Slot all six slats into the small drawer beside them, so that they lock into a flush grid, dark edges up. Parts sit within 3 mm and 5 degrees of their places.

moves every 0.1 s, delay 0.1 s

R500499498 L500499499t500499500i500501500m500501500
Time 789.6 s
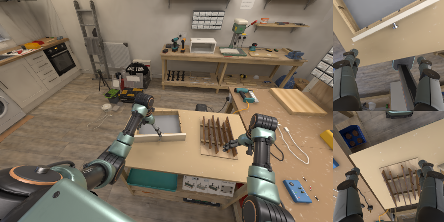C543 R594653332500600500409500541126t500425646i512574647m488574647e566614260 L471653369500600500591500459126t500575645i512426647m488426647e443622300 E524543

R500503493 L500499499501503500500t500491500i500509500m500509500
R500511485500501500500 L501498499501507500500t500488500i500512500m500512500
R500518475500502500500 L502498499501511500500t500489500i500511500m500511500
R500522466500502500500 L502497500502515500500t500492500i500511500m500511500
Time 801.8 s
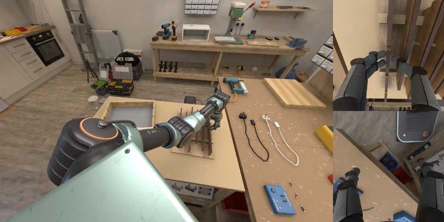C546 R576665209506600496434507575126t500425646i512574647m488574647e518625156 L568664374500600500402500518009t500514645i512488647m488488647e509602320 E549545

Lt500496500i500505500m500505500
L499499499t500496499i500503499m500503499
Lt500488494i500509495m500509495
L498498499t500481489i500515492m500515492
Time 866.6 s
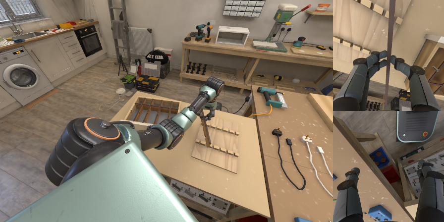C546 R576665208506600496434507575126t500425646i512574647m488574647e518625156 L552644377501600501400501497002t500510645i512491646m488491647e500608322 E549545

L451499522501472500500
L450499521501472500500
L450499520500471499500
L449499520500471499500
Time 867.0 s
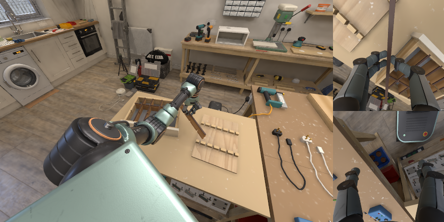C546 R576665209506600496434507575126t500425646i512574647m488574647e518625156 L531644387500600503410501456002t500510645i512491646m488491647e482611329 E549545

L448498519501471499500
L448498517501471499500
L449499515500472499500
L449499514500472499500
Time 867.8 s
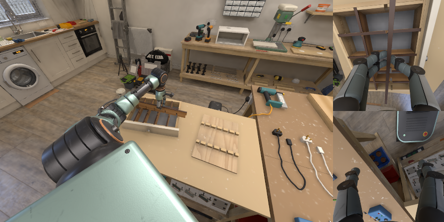C546 R576665209506600495434507575126t500425646i512574647m488574647e518625156 L487644402501600504472504404002t500510645i512491646m488491647e439599338 E549545

L469505506500494500500
L482509503
L491511501501499500500
L496507499
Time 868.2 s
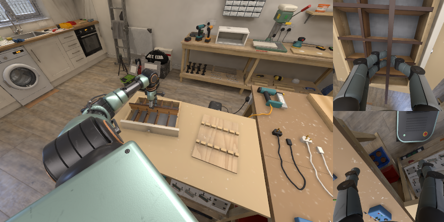C546 R576665209506600495434507575126t500425646i512574647m488574647e519625156 L475648405501600504481504402002t500510645i512491646m488491647e429592338 E549545

L499501499
hold
hold
L500498498
hold
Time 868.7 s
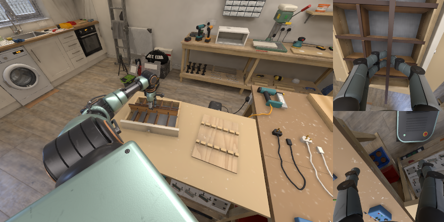C546 R576665209506600495434507575126t500425646i512574647m488574647e518625156 L475649405500600505481505402002t500510645i512491646m488491647e428593337 E549545

L501499498
L501500498
L501502497
L501505498
L501509498
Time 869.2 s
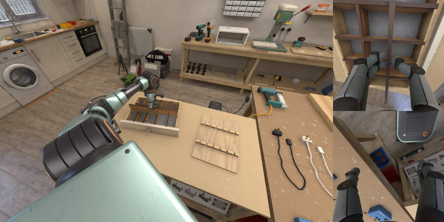C546 R576665209506600495434507575126t500425646i512574647m488574647e518625156 L475650405500600505481505402002t500510645i512491646m488491647e428593337 E549545

L500511498
L500510498
L501507498
L501503499
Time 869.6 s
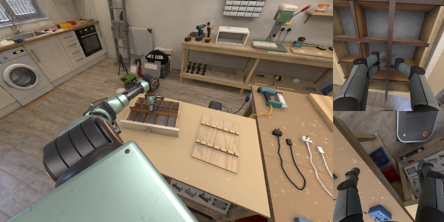C546 R576665209506600495434507575126t500425646i512574647m488574647e519625156 L475655405500600505481505402002t500510645i512491646m488491647e430596336 E549545

L501502498
hold
hold
hold
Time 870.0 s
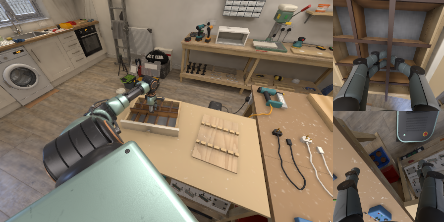C546 R576665209506600495434507575126t500425646i512574647m488574647e519625156 L475657405501600505481505402002t500510645i512491646m488491647e430597336 E549545

L501498499
L500497499
L500498499
L500499499
hold
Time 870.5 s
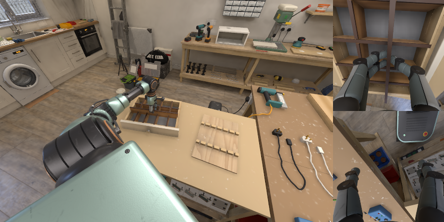C546 R576665209506600495434507575126t500425646i512574647m488574647e518625156 L475657405501600505481505402002t500510645i512491646m488491647e430597336 E549545

hold
hold
hold
L500498498
L501498497
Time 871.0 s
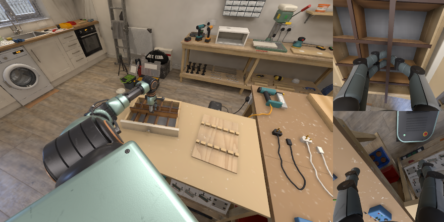C546 R576665209506600495434507575126t500425646i512574647m488574647e518625156 L475657405500600505481505402002t500510645i512491646m488491647e430597336 E549545

hold
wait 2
L500499499
L500501499
L500503499
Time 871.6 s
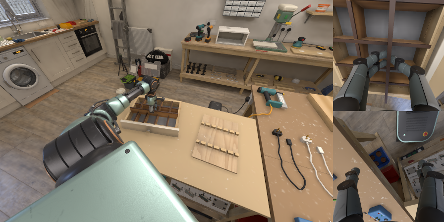C546 R576665209506600495434507575126t500425646i512574647m488574647e518625156 L475657405500600505481505402002t500510645i512491646m488491647e430597336 E549545

L500503499
L500502498
L500502498
hold
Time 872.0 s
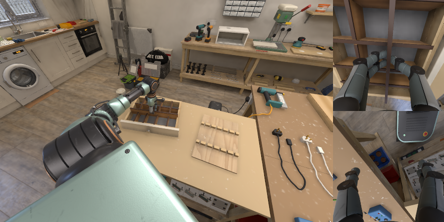C546 R576665209506600495434507575126t500425646i512574647m488574647e518625156 L475659405500600505481505402002t500510645i512491646m488491647e431598335 E549545

hold
hold
hold
L500503499
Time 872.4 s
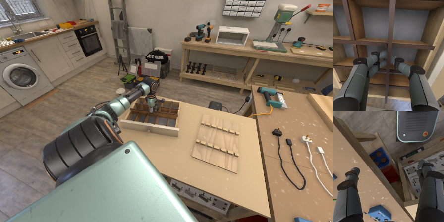C546 R576665209506600495434507575126t500425646i512574647m488574647e518625156 L475660405500600505481505402002t500510645i512491646m488491647e431598335 E549545

L500508498
L500510498
L500509499
L500508498
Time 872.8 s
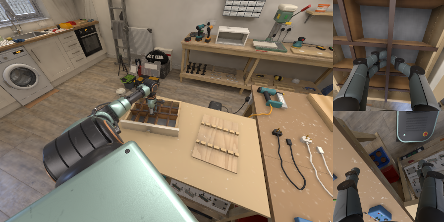C546 R576665209506600495434507575126t500425646i512574647m488574647e518625156 L475663405500600505481505402002t500510645i512491646m488491647e432600334 E549545

L500505498t500484492i500512495m500514494
Lt500495498i500504499m500505499
Lt500501500i500499500m500499500
L499498499t500502500i500498500m500498500
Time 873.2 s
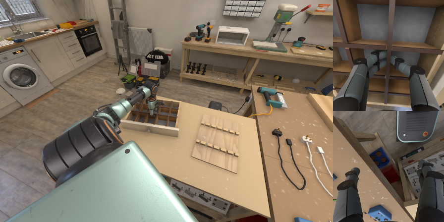C546 R576665209506600495434507575126t500425646i512574647m488574647e518625156 L475665405500600505481505402003t500510645i512491647m488491647e433601334 E549545

L500496499t500500499i500501499m500501499
L500485499t500501499i500500499m500500499
L500472499t500506500i500495500m500494500
L499462498t500516500i500484500m500484499
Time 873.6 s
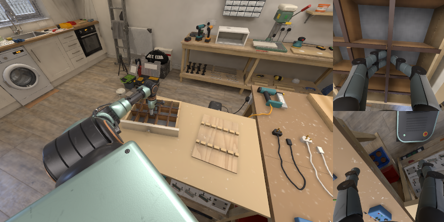C546 R576665209506600495434507575126t500425646i512574647m488574647e518625156 L475663405500600505481505402007t500513645i512489646m488489647e432600334 E549545

L499456498t500521501i500479500m500479500
L500452499i500483500m500483500
L501451499t500508500
L500457499
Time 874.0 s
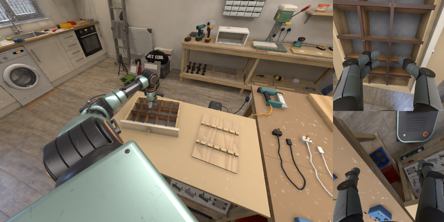C546 R576665209506600495434507575126t500425646i512574647m488574647e518625156 L475645405500600505481505402043t500531646i512471647m488471647e427591338 E549545

L500468499
L500483498
L500494498
hold
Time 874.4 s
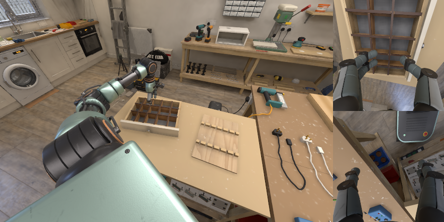C546 R576665209506600495434507575126t500425646i512574647m488574647e518625156 L475632405500600505481505402049t500534645i512468646m488467647e425584341 E549545

hold
hold
hold
hold
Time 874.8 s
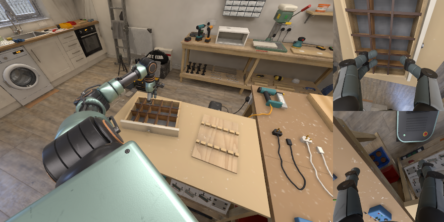C546 R576665209506600495434507575126t500425646i512574647m488574647e518625156 L475632405500600505481505402049t500534645i512468646m488467647e425584340 E549545

hold
hold
hold
hold
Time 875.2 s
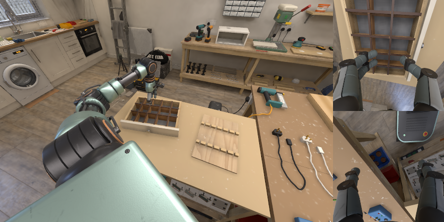C546 R576665209506600495434507575126t500425646i512574647m488574647e518625156 L475632405500600505481505402049t500534645i512468646m488467647e425584340 E549545

done
